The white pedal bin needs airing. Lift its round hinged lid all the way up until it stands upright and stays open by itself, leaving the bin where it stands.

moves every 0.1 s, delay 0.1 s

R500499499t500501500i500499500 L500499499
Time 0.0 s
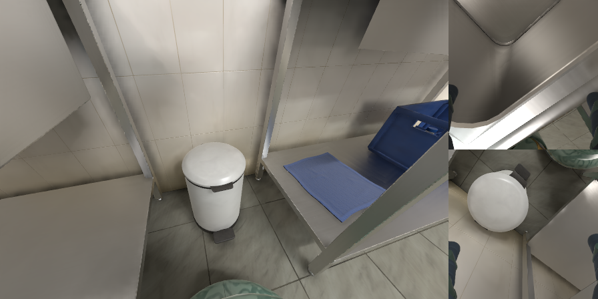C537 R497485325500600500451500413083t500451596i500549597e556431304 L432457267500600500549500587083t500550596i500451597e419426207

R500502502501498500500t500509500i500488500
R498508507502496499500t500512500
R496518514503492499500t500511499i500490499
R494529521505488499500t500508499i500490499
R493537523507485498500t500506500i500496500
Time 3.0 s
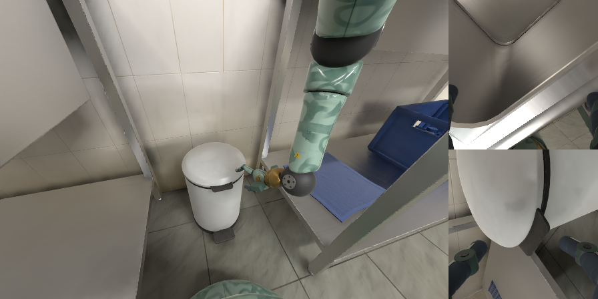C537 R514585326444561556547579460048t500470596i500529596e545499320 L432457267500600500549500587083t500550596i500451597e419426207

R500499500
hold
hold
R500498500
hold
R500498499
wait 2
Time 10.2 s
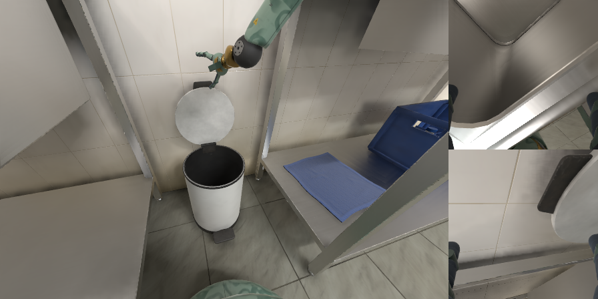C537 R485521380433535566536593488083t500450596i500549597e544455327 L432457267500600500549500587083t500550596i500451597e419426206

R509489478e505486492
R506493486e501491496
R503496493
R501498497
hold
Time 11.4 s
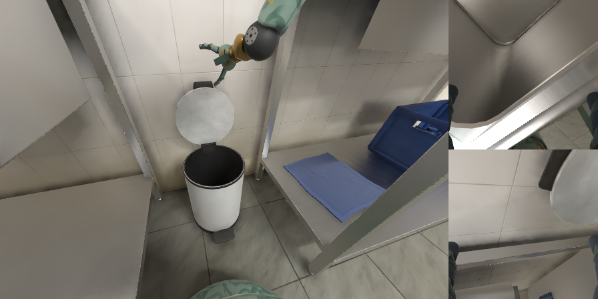C537 R489516370433535566536593488083t500450596i500549597e545447324 L432457267500600500549500587083t500550596i500451597e419426206

hold
hold
hold
hold
hold
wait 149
done
